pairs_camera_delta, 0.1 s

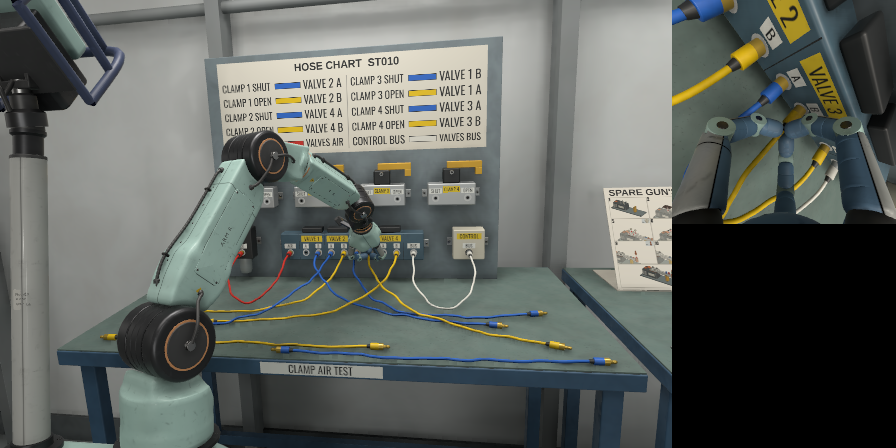R 98 95 1390, 18 59 79, 91 -39 9, 4, tips 0 -10 132, 9 5 130, -8 7 133. Base. Camera 463, -4 -98 -19

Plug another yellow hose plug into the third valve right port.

position x=-1 y=+1 z=-4 grip=+16 thumb thumb_x=+0 thumb_y=-9 thumb_z=+0 index index_x=+7 index_y=+4 index_z=+3 middle middle_x=-9 middle_y=+2 middle_z=-1 | base forward=+0 left=+0 turn_left=+0.0
